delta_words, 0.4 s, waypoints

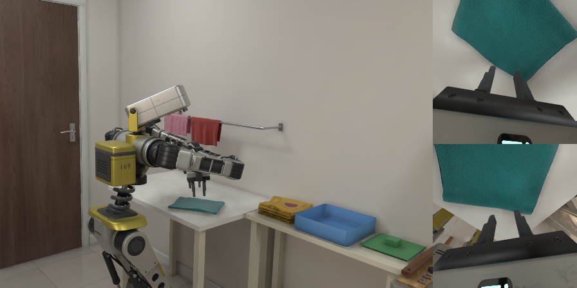R -65 555 1865, 8 100 2, 98 -8 18, 40. L -96 555 2022, 8 100 1, -98 8 -18, 40. Base. Camera 649, 1 16 99, 100 -4 0

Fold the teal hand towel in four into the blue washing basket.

R left 29 down 27 away 23 cw 25 tipleft 5 L right 39 down 27 away 2 cw 25 tipleft 4
